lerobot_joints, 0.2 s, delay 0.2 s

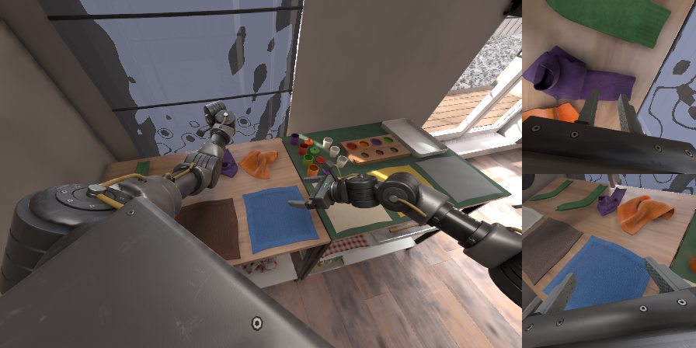R joints 71 10 -89 86 -37 0 67, 510 147 859, 0 79 -62, 100 0 0, 110. L joints 45 23 9 52 50 -99 70, 586 591 783, 5 7 -100, 62 78 9, 30. Torso joints 697. Base. Head 34 49. Camera 115 44 1390, 54 37 -75, 56 -83 0
{"right_j1.pos": 71.0, "right_j2.pos": 10.1, "right_j3.pos": -89.0, "right_j4.pos": 86.2, "right_j5.pos": -36.6, "right_j6.pos": -0.5, "right_j7.pos": 66.7, "right_grip.pos": 100, "left_j1.pos": 45.2, "left_j2.pos": 23.4, "left_j3.pos": 9.2, "left_j4.pos": 51.5, "left_j5.pos": 49.8, "left_j6.pos": -99.4, "left_j7.pos": 69.7, "left_grip.pos": 28, "t1.pos": 696.6, "forward.pos": 0.0, "left.pos": 0.0, "turn_left.pos": 0.0, "pan.pos": 34.3, "tilt.pos": 48.8}

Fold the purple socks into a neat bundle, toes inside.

{"right_j1.pos": 71.0, "right_j2.pos": 10.0, "right_j3.pos": -89.0, "right_j4.pos": 86.1, "right_j5.pos": -36.6, "right_j6.pos": -0.4, "right_j7.pos": 66.6, "right_grip.pos": 100, "left_j1.pos": 46.6, "left_j2.pos": 23.2, "left_j3.pos": 10.5, "left_j4.pos": 48.4, "left_j5.pos": 48.5, "left_j6.pos": -97.4, "left_j7.pos": 70.2, "left_grip.pos": 28, "t1.pos": 696.6, "forward.pos": 0.0, "left.pos": 0.0, "turn_left.pos": 0.0, "pan.pos": 34.2, "tilt.pos": 48.8}
